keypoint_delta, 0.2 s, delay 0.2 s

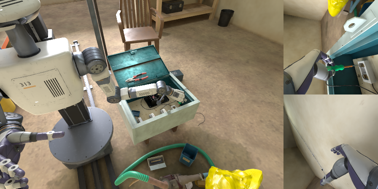R -216 297 127, 100 -1 -6, -6 -41 -91, 96, tips 15 -12 123, 21 106 124, 4 106 125, -13 107 122, -28 104 102. L 272 813 737, 41 76 51, -80 5 59, 10, tips 15 -34 124, 23 -56 125, 6 -61 126, -10 -42 56, -22 -42 51. Base. Camera 1200, -2 71 70, 100 2 0

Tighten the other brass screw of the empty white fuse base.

R500500500 L480501525548500457522501458t502482494i499507497m499512495r500499500l500500500 B500500500
